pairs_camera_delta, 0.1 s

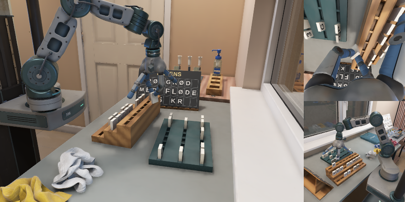R 10 -41 1000, 3 91 42, -64 -30 70, 6, tips 0 -11 157, 126 0 136, 0 14 159, -126 0 136. Base. Camera 449, 1 -94 -33

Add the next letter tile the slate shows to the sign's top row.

position x=-16 y=-8 z=+26 rotation rx=+0.4 ry=-16.0 rz=-7.2 grip=-6 thumb thumb_x=+0 thumb_y=+7 thumb_z=-4 index index_x=+0 index_y=+0 index_z=+0 middle middle_x=+0 middle_y=-9 middle_z=-4 ring ring_x=+0 ring_y=+0 ring_z=+0 | base forward=+0 left=+0 turn_left=+0.0
